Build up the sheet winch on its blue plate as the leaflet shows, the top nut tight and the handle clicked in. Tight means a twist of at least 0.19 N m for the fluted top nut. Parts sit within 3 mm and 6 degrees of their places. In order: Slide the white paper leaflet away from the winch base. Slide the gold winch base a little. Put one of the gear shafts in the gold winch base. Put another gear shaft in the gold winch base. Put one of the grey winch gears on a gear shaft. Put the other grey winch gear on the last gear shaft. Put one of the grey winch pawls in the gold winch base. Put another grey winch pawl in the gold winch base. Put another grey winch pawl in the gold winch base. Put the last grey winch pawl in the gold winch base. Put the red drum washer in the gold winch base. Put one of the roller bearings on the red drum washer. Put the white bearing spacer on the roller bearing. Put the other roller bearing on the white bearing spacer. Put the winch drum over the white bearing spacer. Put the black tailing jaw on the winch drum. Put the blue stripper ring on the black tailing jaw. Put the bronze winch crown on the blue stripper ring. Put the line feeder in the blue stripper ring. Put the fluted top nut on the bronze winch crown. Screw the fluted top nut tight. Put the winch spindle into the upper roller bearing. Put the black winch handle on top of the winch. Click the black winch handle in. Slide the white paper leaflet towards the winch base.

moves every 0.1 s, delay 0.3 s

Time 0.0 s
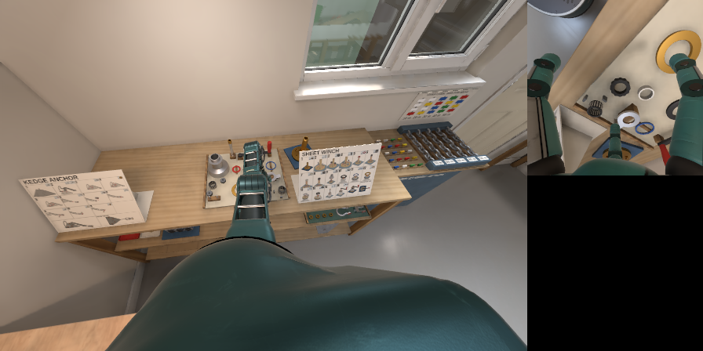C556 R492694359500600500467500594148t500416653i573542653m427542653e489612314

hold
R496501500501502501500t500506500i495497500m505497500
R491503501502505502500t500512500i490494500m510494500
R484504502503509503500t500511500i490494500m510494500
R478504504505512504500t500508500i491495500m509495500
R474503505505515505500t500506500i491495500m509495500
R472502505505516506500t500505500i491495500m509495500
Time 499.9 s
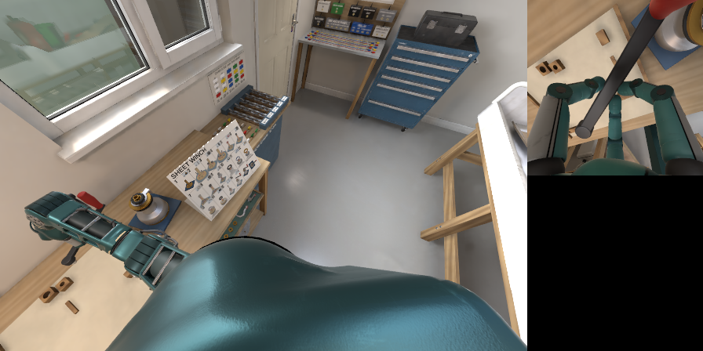C556 R346653295486599503599514504016t500476653i511506648m489506647e432616273

Ri491492494m509491494 B518499441
Ri491492494m509491494 B515499454
R500499497i491492494m509491494 B510499468
Ri491492494m509491494 B505500484
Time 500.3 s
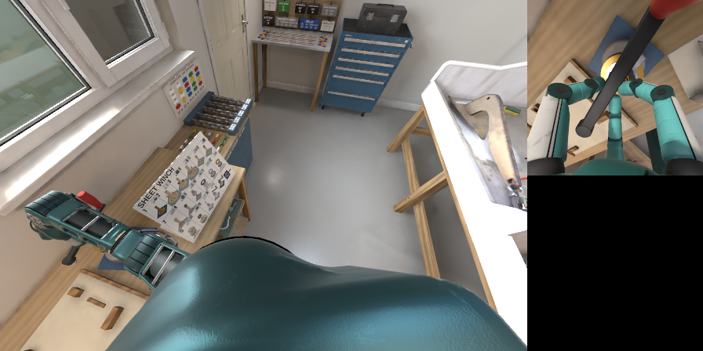C556 R346653295486599503599514503016t500476653i511506648m489506648e432615272

R499499496501499500500i491492494m509491494
Ri491492494m509491494
Ri491492494m509491494
Ri492492494m509491494
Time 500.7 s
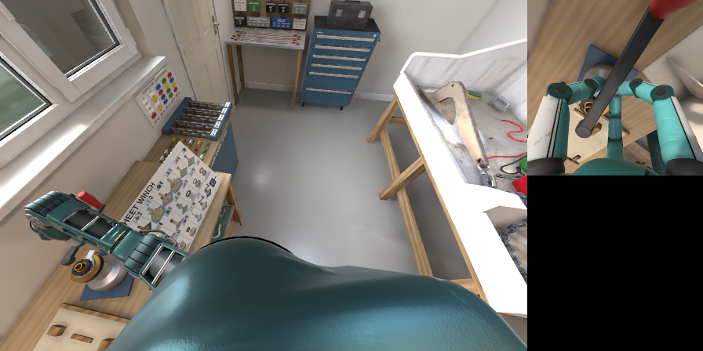C556 R346653295486599502599514503016t500476653i511506648m489506648e431615269

Ri492492494m509491494
Ri492491494m509491494
Ri492491494m509490494
Ri492491494m509490494
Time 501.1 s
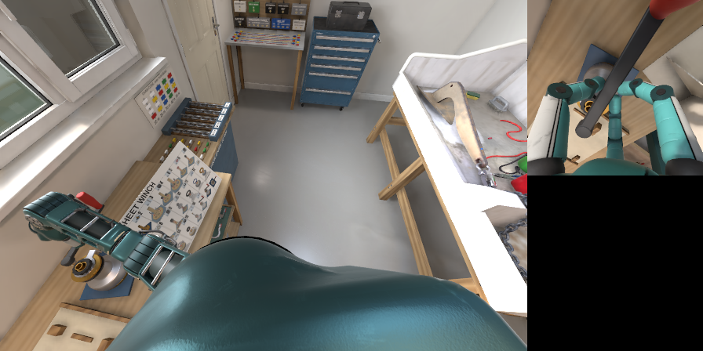C556 R346653295486599503599514504016t500476653i511506648m489506648e431615270

Ri492491494m509490494
Ri492491494m508490494
R499499499500499500500i492491494m508490494
R495499496499497500500i492491494m508490494
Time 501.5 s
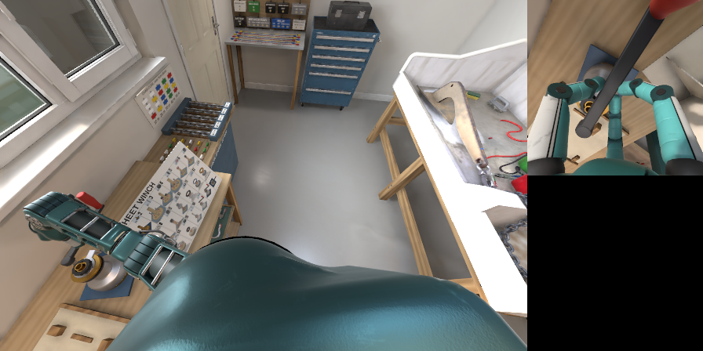C556 R346653295486599503599514504016t500476653i511506648m489506648e431615270

R492500494498496500500i492491494m508490494
R494506495499497500500i492491494m508490494
R497509498i492491494m508490494
R500507499i492491494m508490494
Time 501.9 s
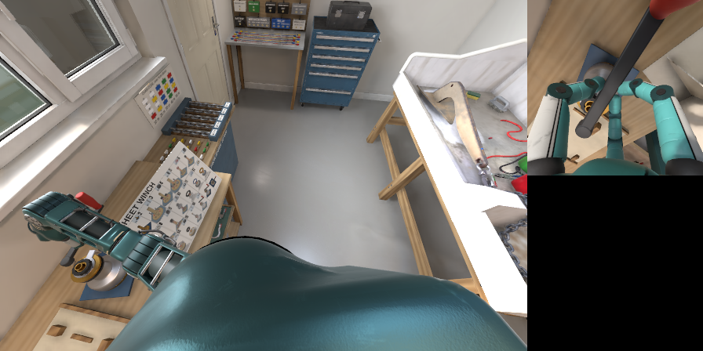C556 R345652294486599501599514506016t500476653i511506648m489506648e429613270

Ri492491494m508490494
Ri492491494m508490494
Ri492491494m508490494
Ri492491494m508490494
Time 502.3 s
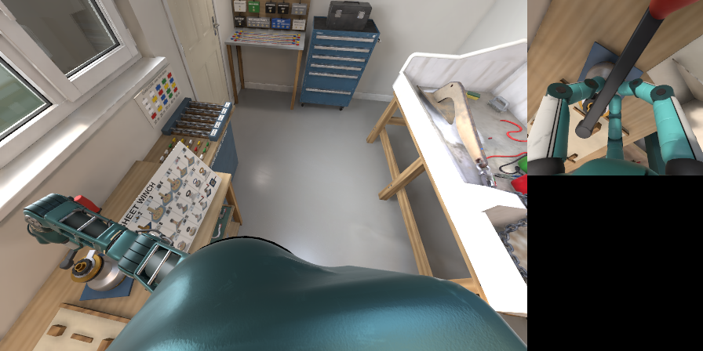C556 R344656293487599501599513508016t500476653i511506648m489506648e429614270

R500500500501500500500i493491494m508490494
R500500500503500501500i493491494m508490494
R500500500503500501500i493491494m508490494
R500501499503500501500i493491494m508490494
R501501499503500500500i493491494m508490493
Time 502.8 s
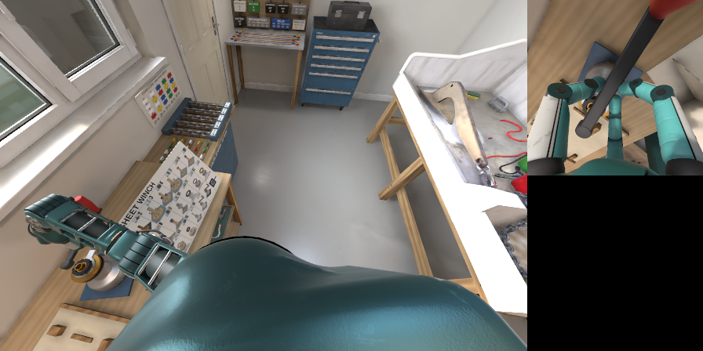C556 R344656293486599501599513508016t500476653i511506648m489506648e429614270

R501501499504500500500i493491494m508490493
R500500499504500501500t500522489i493491494m508490494
R500501499503500501500i493491494m507490494
R500501499503500501500i493491494m507490494
